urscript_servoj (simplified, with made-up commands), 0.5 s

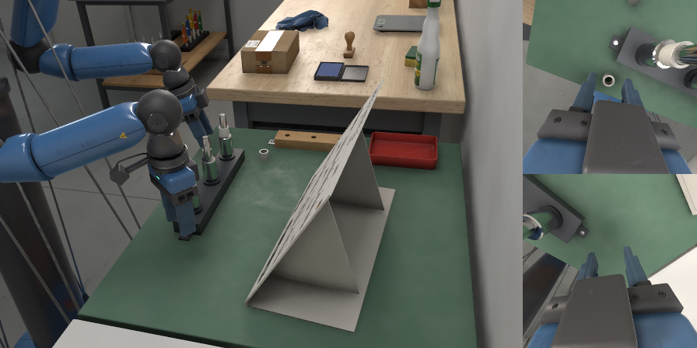R joints -18 -6 112 0 -107 -31, 380 -120 92, 0 0 -100, 75 -66 0, 46. L joints 11 -33 125 0 -75 0, 295 258 62, 29 6 -95, 20 -98 0, 46. Torso joints 761. Base. Camera 743 -810 669, -23 81 -54, 97 24 -7
right: servoj([-0.3069, -0.1026, 1.9628, 0.0017, -1.8610, -0.5413])
right: rq_move(130)
left: servoj([0.1925, -0.5754, 2.1833, -0.0032, -1.3055, 0.0058])
left: rq_move(131)
set_torso([0.761])
set_base([0.000, 0.000, 0.0000])

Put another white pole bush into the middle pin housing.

left: servoj([0.1903, -0.5589, 2.0523, -0.0050, -1.1918, 0.0092])
left: rq_move(240)
set_base([0.000, 0.000, -0.0001])
